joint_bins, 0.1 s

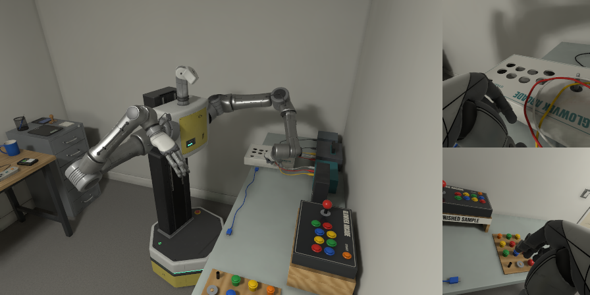R joints 4 84 49 131 -92 101 -121, 381 -382 333, 18 18 -97, 94 -33 12, 104, tips 9 -10 133, 25 112 135, 7 113 135, -11 113 131. L joints 96 44 -114 88 -69 102 44, 509 261 73, 11 46 -88, 95 -31 -4, 17, tips 16 -28 122, 17 -74 124, 7 -47 80, -11 -44 71. Torso joints 641. Base. Camera 1080 -1024 904, -53 71 -47, 80 60 -1

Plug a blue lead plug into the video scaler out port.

128 128 128 128 128 128 128 255 128 128 128 128 128 128 128 128 128 128 128 128 126 128 129 128 136 127 142 40 128 128 128 128 128 128 128 128 128 128 128 128 128 128 128 128
